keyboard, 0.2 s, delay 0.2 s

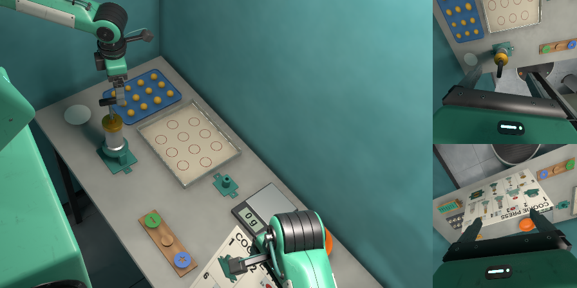R 189 884 332, 0 100 0, -49 0 87, 110. L -175 945 872, 0 100 0, 30 0 -95, 100. Base. Camera 1281, 8 80 59, 100 -9 0

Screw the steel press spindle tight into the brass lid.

L> d8 r9 s2 z10
